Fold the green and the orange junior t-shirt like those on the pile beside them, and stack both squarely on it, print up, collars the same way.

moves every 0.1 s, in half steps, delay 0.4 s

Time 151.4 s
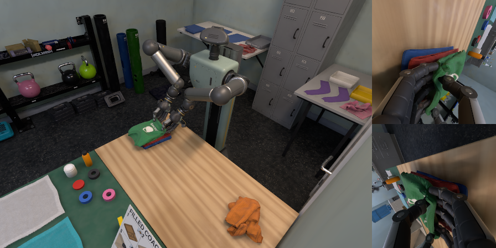C541 R455735529450569447560571536005t500486645i523499644m500508648r477502646e449627577 L471735506433568469447428455004t500516644i523499644m500494647r477501646e548643473

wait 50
R505500503 L506498501
R510502506498500499500 L510500504
R513502506 L511502505500498500500
R513502506 L513504506
R513502506 L514502504
R513502506 L512502503
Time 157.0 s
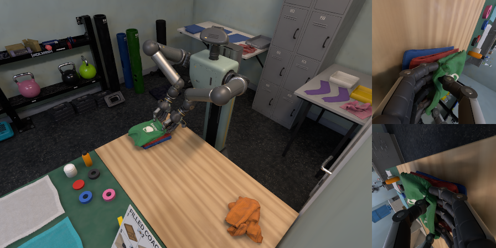C541 R456735529450569447560571536005t500486645i523499644m500508648r477502646e449627576 L472735507433568469447428455004t500516644i523499644m500494647r477501646e548643473

L508500502
R502500504
hold
hold
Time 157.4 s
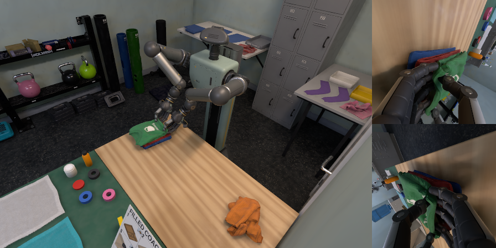C541 R458736530450569447560571536005t500486645i523499644m500508648r477502646e452628572 L475736507434568469447428455004t500516644i523499644m500494647r477501646e547643473

R499496502 L500496500501500498500t500486494i500503499m500510496
Rt500509495i500504500m500494496r500501498 L498494499t500491496i500497500m500503497r500499499
R497494501499500502500t500498498i500516502m500506498r500513500 L497492498t500502499i500485502m500491499r500486501
R496494500t500489500i500522503m500514499r500520501 L497492498t500509501i500479502m500484500r500482501
